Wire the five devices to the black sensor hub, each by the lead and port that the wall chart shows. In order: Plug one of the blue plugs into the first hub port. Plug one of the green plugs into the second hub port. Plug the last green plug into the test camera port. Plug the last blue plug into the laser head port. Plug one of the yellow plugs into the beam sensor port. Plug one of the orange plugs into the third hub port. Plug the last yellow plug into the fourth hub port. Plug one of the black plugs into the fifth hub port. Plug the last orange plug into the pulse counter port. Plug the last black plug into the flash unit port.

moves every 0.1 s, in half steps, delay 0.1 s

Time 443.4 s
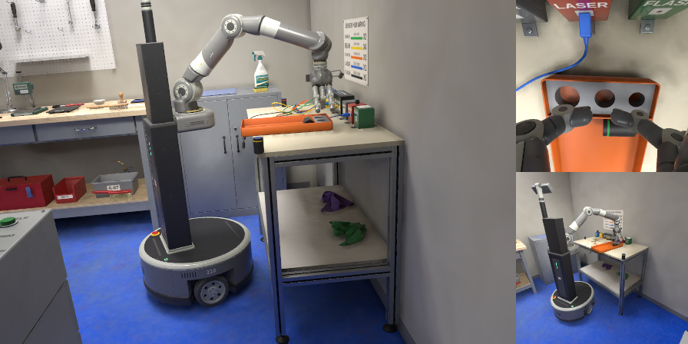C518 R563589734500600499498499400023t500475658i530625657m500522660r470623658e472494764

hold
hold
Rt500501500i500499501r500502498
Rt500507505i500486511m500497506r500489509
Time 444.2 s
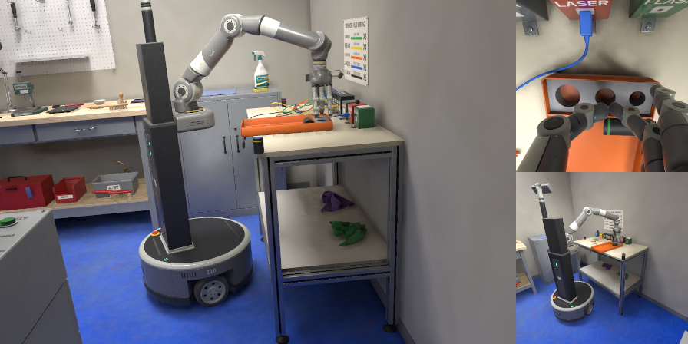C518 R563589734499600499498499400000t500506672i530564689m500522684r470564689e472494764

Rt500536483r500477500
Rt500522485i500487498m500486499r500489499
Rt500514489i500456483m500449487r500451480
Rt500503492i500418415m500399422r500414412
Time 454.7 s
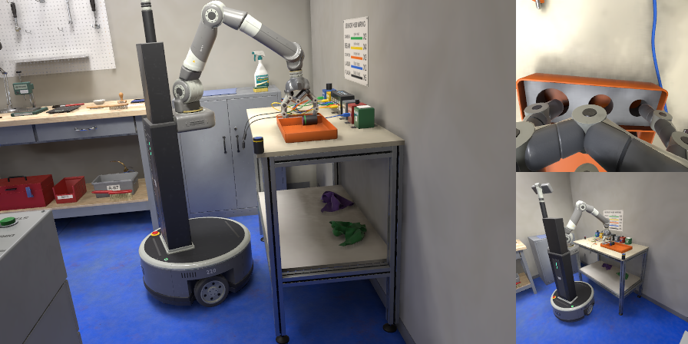C518 R542597757507600500599493509113t500430674i530451555m500567678r470450552e451480763

R484444471
R471424448
R458434425497498500500
R451462409493496501500
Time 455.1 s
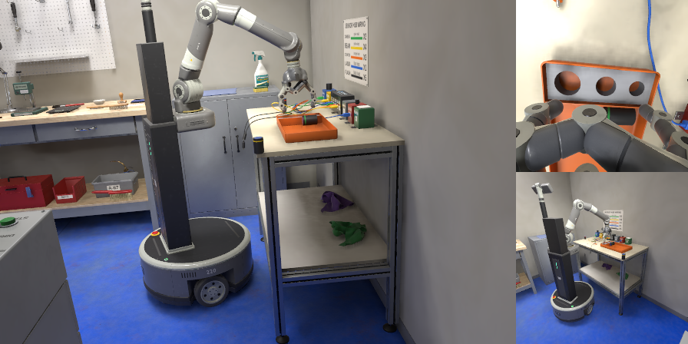C518 R538585751507600500599493509113t500430674i530451555m500567678r470450552e444476765

R447482402490496501500
R445490399487494498500
R443494400485494498500
R446496400483494499500
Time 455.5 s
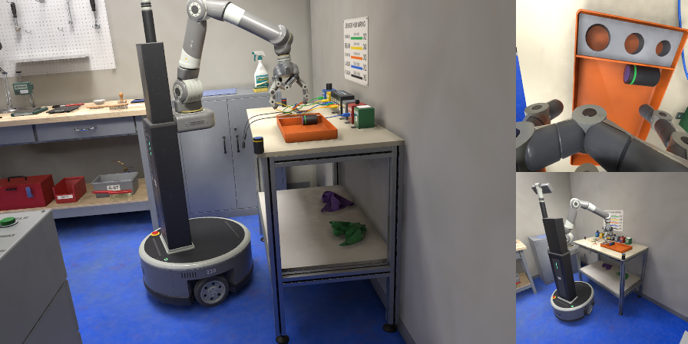C518 R527579729509599493599492514113t500430674i530451555m500567678r470450552e435473765

R446496400483492499500
R443496400483492499500
R442498401483494497500
R444500402483494497500
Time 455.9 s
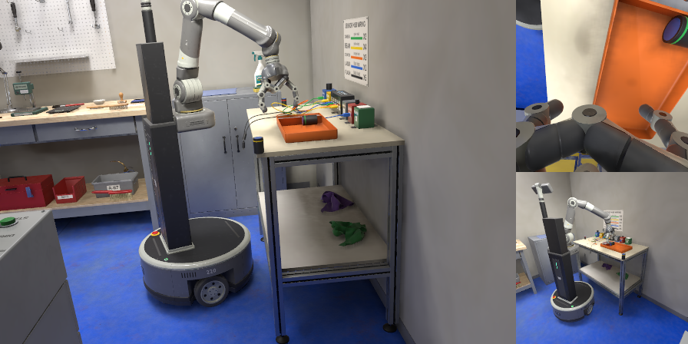C518 R514578706511598482598493521113t500430674i530451555m500567678r470450552e430471765

R444500402482492498500
R446500400480492496500
R446500400480492494500e478500485
R444502402480490494500
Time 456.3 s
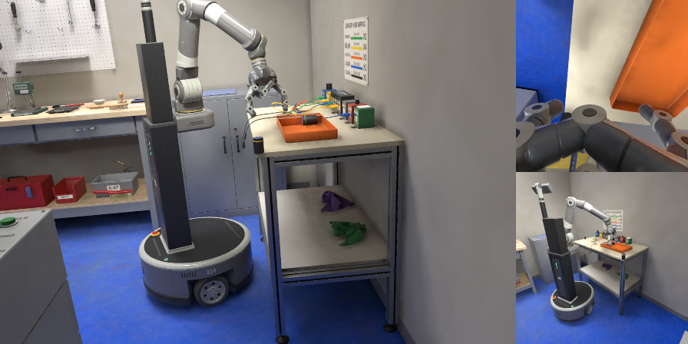C518 R502578683515594470596493527113t500430674i530451555m500567678r470450552e426471764

R444502402479490495500
R450504405479492495500
R458512413485494495500
R469522422490496495500
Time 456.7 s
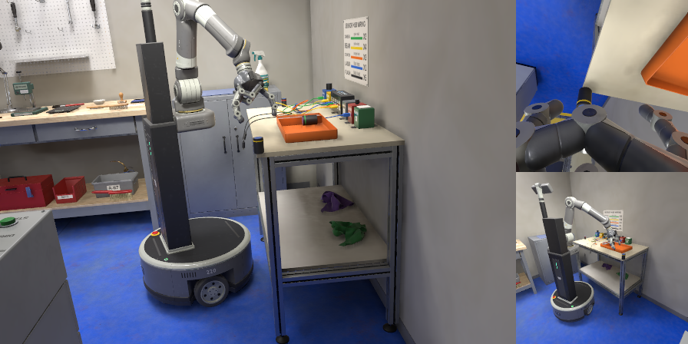C518 R491579661522588458593494535113t500430674i530451555m500567678r470450552e422471759

R484528441492498497500
R496528463
R502520479499500499500
R503514489
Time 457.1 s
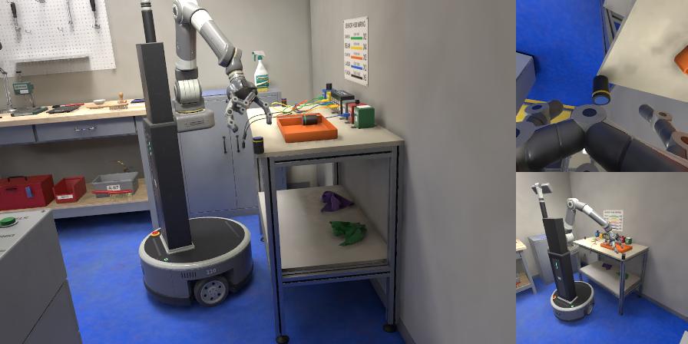C518 R486584647524586454592494538113t500430674i530451555m500567678r470450552e422475750

R503508497
hold
R501500501
hold
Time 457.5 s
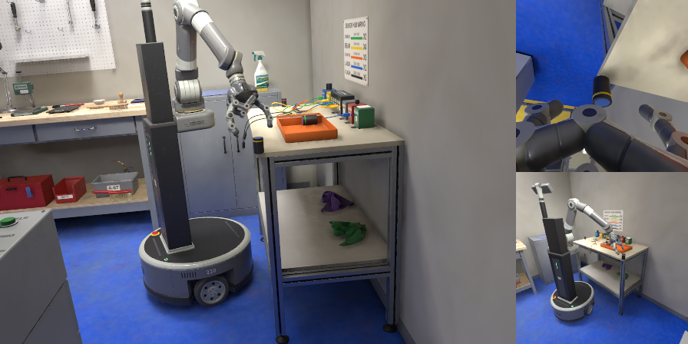C518 R487586646525585454592494538113t500430674i530451555m500567678r470450552e423476748

Rt500506500m500490500
Rt500516502m500481501
Rt500516502m500481500
Rt500513501m500483500
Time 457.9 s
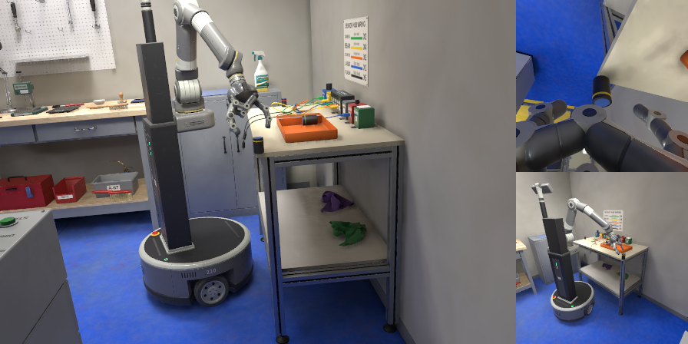C518 R487586646525585454592494538092t500439675i530451555m500554678r470450552e423476748

Rt500508499
Rt500506499
Rt500505499
Rt500505498
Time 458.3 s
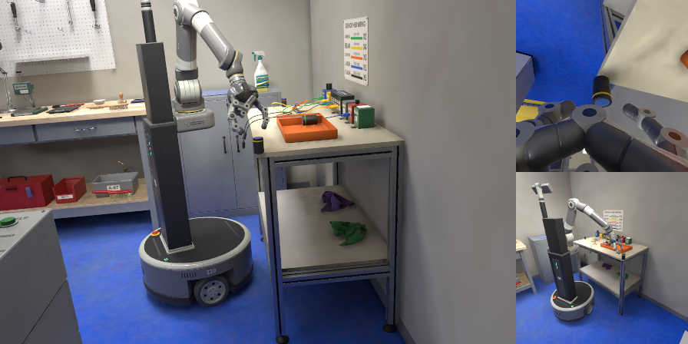C518 R487586646525585454592494538069t500449675i530451555m500542678r470450552e423476748

hold
Rt500504498
Rt500504498
Rt500504498
Rt500505498
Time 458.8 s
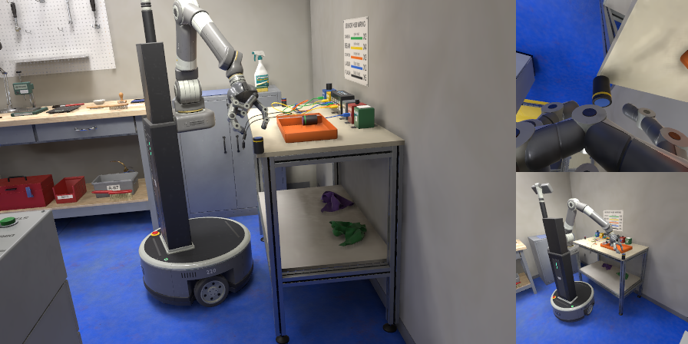C518 R487586646525585454592494538063t500455673i530451555m500541678r470450552e423476748

R501502499t500505498
R503510494t500505497
R505520487501498499500
R509528483500498497500
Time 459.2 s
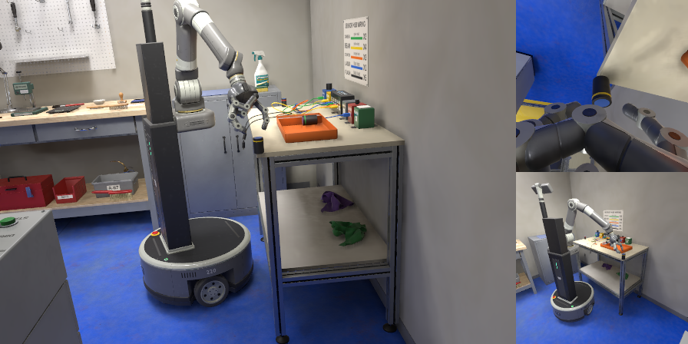C518 R487587645525585454592494538057t500461670i530451555m500541678r470450552e424476747

R509532481502498496500t500501499
R512530483502498496500
R508528485500498497500
R508522488500498497500
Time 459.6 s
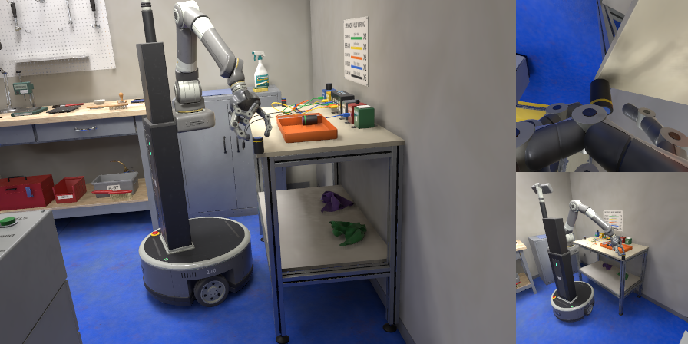C518 R489594642527586456592491539055t500463668i530451555m500541678r470450552e425480740

R506516492t500500501
R503512494
R504506496
R501502499
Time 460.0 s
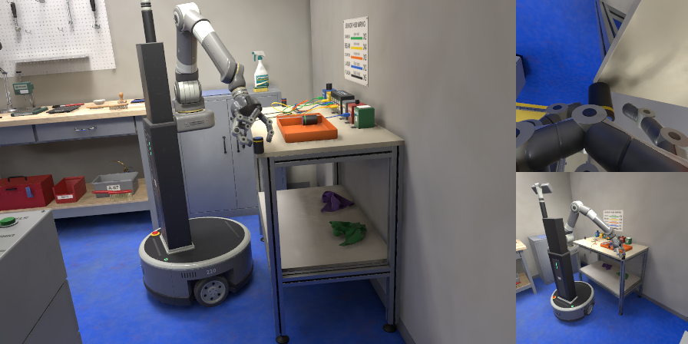C518 R491598639529585456591490540055t500463669i530451555m500541678r470450552e425482736

R500502500
hold
R500500500
Rt500496500m500489500
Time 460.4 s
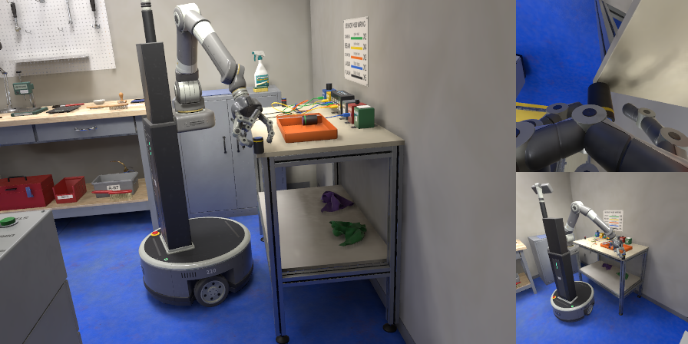C518 R491599639529585456591490540055t500463669i530451555m500541678r470450552e426482736

Rt500516498m500489501
Rt500517498m500489501
Rm500489500
Rt500511497m500488499
